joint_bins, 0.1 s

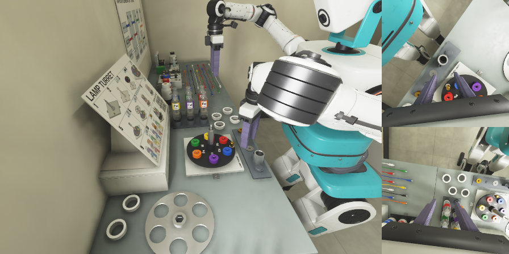R joints 140 56 -121 101 -62 98 -149, 417 -314 247, 0 0 -100, -15 99 0, 60. L joints 113 19 -102 123 -74 74 -116, 298 32 97, 1 -1 -100, 59 81 0, 54. Torso joints 291. Base. Camera 452 576 547, 9 -81 -58, -100 -7 -5

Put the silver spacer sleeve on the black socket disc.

128 128 128 128 128 128 128 120 129 132 128 138 127 127 134 108 128 128 128 128
